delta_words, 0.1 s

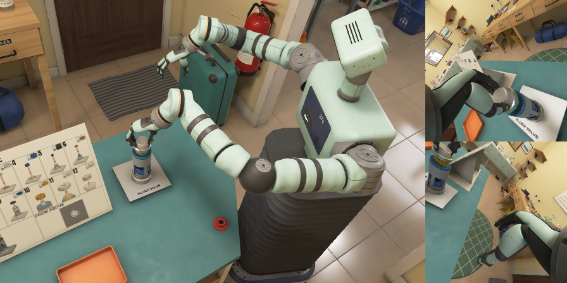R -5 878 1025, 0 100 0, -98 0 -20, 68, tips 13 -1 104, 18 79 105, 3 80 105. L -79 903 734, -1 100 0, 99 1 13, 28, tips 13 -18 104, 19 -59 105, 3 -58 105. Base. Camera 1105, 11 76 64, 99 -15 0

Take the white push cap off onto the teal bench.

R right 0 open 1t500499500i500500500 L left 1 up 5 tipaway 0 close 15t505460481i498527489m501513495 B500500500
